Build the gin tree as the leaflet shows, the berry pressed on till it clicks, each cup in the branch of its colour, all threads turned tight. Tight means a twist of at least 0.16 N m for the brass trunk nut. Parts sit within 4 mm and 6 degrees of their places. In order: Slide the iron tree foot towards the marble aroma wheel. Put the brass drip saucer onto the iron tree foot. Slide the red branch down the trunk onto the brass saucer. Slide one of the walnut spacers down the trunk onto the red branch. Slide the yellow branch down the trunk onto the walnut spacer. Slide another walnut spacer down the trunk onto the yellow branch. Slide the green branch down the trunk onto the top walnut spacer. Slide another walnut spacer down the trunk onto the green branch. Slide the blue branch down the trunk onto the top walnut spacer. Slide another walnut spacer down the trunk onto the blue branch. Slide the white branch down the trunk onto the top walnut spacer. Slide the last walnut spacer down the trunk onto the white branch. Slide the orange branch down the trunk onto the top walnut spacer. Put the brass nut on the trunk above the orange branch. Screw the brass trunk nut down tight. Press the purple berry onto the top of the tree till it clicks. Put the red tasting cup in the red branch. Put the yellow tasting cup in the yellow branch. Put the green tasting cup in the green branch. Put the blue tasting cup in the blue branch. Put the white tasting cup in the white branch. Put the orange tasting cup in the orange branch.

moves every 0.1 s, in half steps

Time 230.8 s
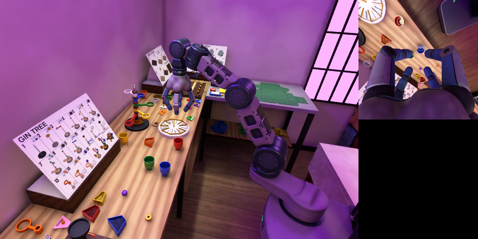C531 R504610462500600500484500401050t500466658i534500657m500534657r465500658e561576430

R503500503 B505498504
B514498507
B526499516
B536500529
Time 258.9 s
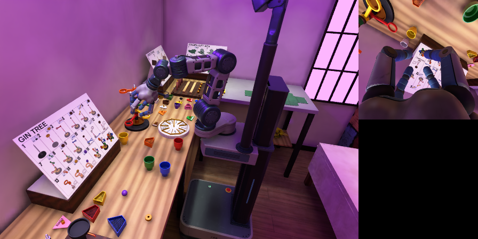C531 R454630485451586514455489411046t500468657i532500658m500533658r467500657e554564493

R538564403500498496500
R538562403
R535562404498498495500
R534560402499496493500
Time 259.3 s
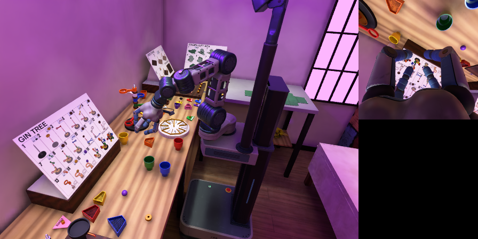C531 R462643464453587514456490411046t500468657i532500658m500533658r467500657e552563487

R532560401499496493500
R533558399497498492500
R531556398496498490500
R528554397496498488500
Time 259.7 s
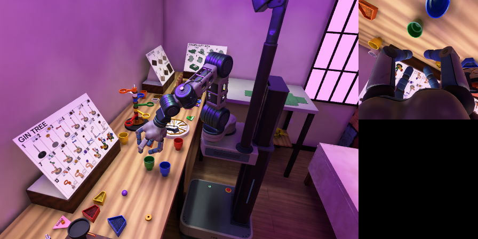C531 R469656442459591512457492410046t500468657i532500658m500533658r467500657e546563475

R526552396497496486500
R524550395495496485500
R523548393494496482500
R519546391493496480500
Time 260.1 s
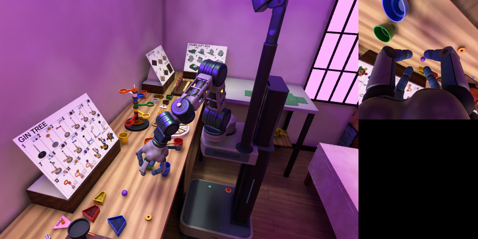C531 R474666420470595509458495410046t500468657i532500658m500533658r467500657e538568460

R515544389492496477500
R511540390491498475500
R508536391492498473500
R503532393490496472500
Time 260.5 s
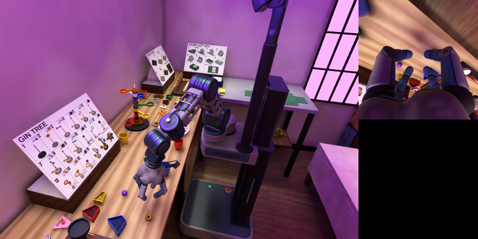C531 R477674399486599505458499409046t500468657i532500658m500533658r467500657e528579445

R499524413491496475500
R495514444492498482500
R495506470494498489500
hold
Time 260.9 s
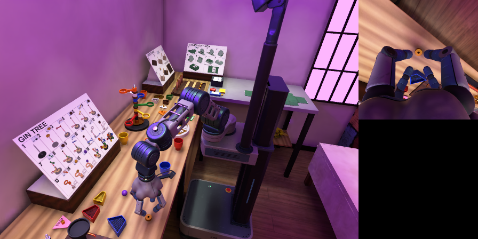C531 R478678384500600501460501408046t500468657i532500658m500533658r467500657e520589438

hold
R499498502
hold
R500502500i498500499m500498499
R499510502t500504499i493500498m500493498r506500499
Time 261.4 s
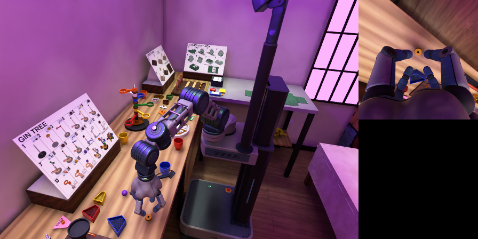C531 R477678385500600500460500408046t500468657i532500658m500533658r467500657e519590439

R499524502t500501500i499500500m500499500r501500500
R500546500t500505499i493500498m500492498r507500498
R500562500t500500501i502500501m500501501r499500501
R500560500
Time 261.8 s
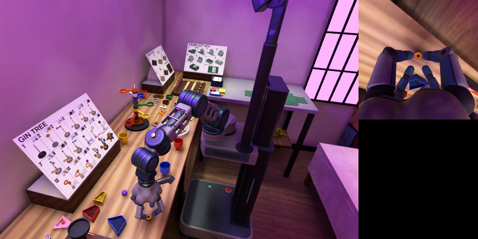C531 R477687385500600500460500408036t500472657i527500656m500527656r472500656e518593437

R499550502
R500534500t500499500
R500520500m500501500e504510491
Rm500501500
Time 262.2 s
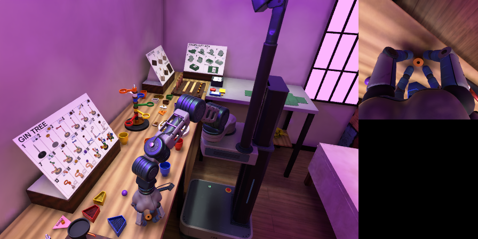C531 R477695385500600500460500408041t500470658i530500658m500530658r470500658e517596435

hold
R499500502
hold
Rt500502500i499500500m500498500r502500500
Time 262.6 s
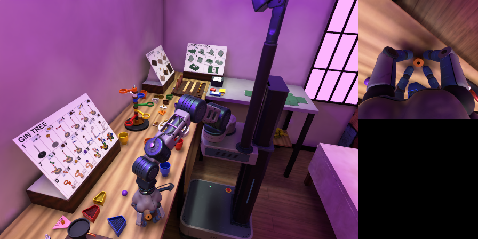C531 R477695385500600500460500408042t500470658i530500658m500530658r469500658e517596435

Rt500512500i488500500m500488500r513500500
Rt500512500m500488500
Rt500504499i494500498m500494498r506500498
Rt500511494i482500491m500482491r518500491
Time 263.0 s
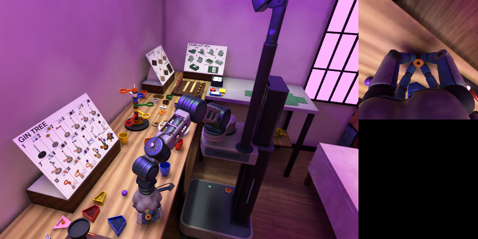C531 R477695385500600500460500408024t500479657i521500657m500521657r479500657e517596435

Rt500518489i472500483m500472483r528500483
Rt500522488i468500480m500468480r532500480
R500492500t500522488i468500479m500468479r533500479
R500480500i468500479m500467479r533500478
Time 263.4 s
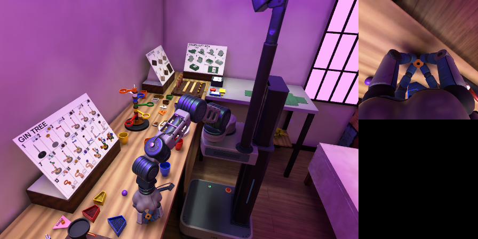C531 R477694385500600500460500408019t500481656i519500656m500519656r481500656e517596435

R499456508
R497432518
R489422543
R481424572
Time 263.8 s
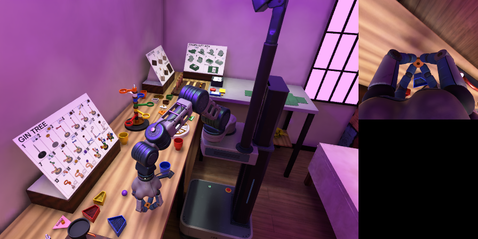C531 R476681391500600500460499408018t500481656i519500656m500519656r481500656e519588440

R476430594
R475436602
R474440604
R474442604
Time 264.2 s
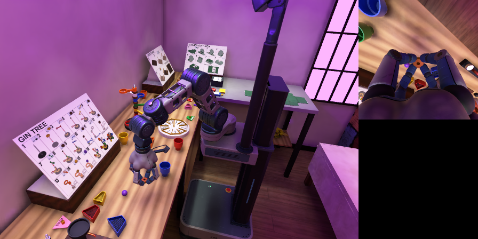C531 R471667412500600499460499408018t500481656i519500656m500519656r481500656e520576455

R476444605
R475446607
R475448607
R473448608e516480556
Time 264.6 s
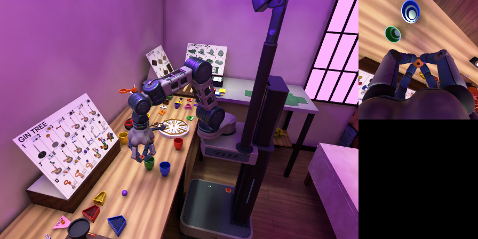C531 R465656434500600499460499408018t500481656i519500656m500519656r481500656e523569470

R473448608
R475448607
R475450609
R475450609
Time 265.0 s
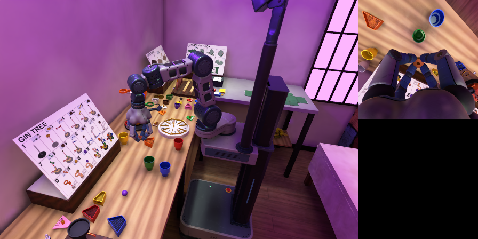C531 R461646454500600499460499408018t500481656i519500656m500519656r481500656e526565481

R474450606
R474450606
R475452609
R475452609
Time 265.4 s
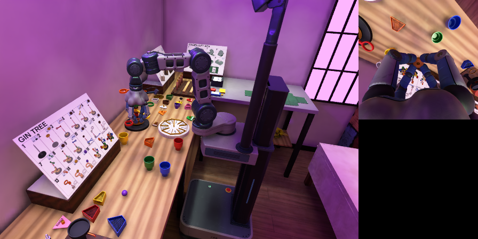C531 R455636477500600499460499408018t500481656i519500656m500519656r481500656e526564491

R475454609
R472456610e479502535
R474458610
R474460610
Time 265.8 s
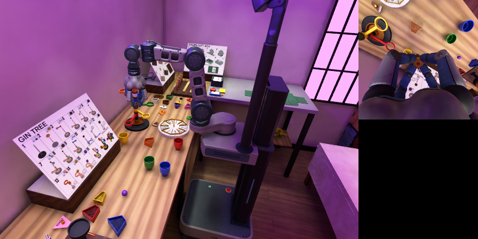C531 R449625503500600500460500408018t500481656i519500656m500519656r481500656e522564500

R473464612
R473468612
R473470612
R473472612
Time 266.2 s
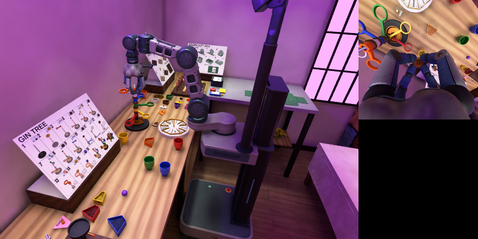C531 R444619524500600500460500408018t500481656i519500656m500519656r481500656e514566511

R473478617
R473486617
R474494615
R476500609t500520489i468499479m500467478r533499478
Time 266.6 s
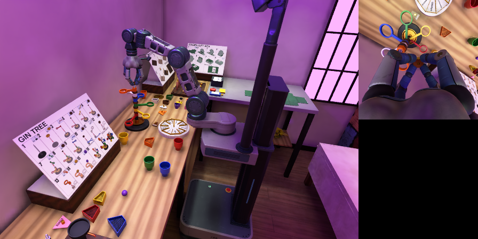C531 R438615552501600500460500408018t500481656i519500656m500519656r481500656e504570526

R481504587
R488506560
R492504529
R497502512
